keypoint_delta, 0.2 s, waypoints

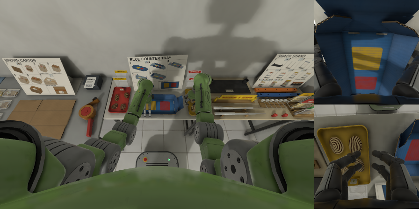R 256 749 419, 0 100 0, -100 0 1, 25, tips 18 -21 147, 18 21 147, -18 21 147, -18 -21 147. L -72 803 426, 0 100 0, 1 0 100, 126, tips 18 101 127, 18 -103 129, -18 -103 128, -18 103 128. Base. Head 0 62. Camera 823, 0 88 47, 100 0 0

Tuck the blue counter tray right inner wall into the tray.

R500500500496500500504500500t500500499i500500500m500500500r500500500 L500500499t500472519i500529518m500529518r500471518 B500500500
